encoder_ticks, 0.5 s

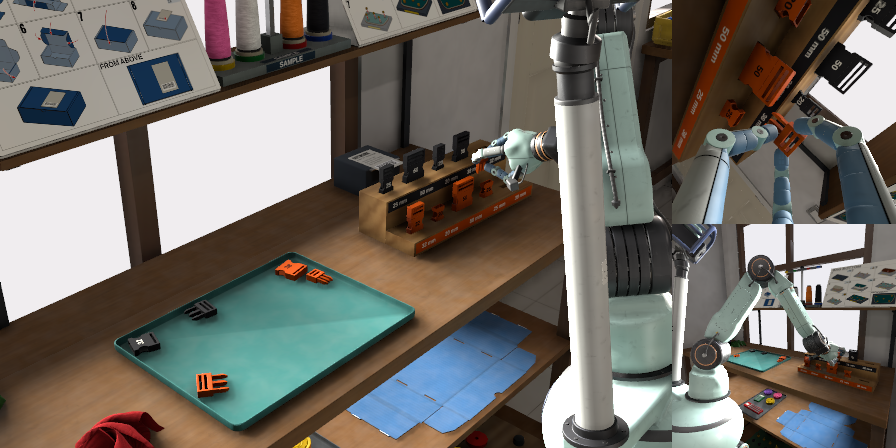R joints 53 21 123 -63 -53 28, 439 -343 146, 89 -8 -45, 46 7 89, 27, tips 0 -17 143, 22 8 145, -22 9 146. Torso joints 162. Base. Camera -492 1137 879, 61 -65 -46, -73 -68 -1
2649,2284,3447,1328,1445,2365,27,0,-17,143,22,8,145,-22,9,146,162,0,0,2048

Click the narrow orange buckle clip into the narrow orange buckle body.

2662,2395,3342,1336,1442,2359,12,0,-17,143,12,7,142,-12,6,142,162,0,0,2048
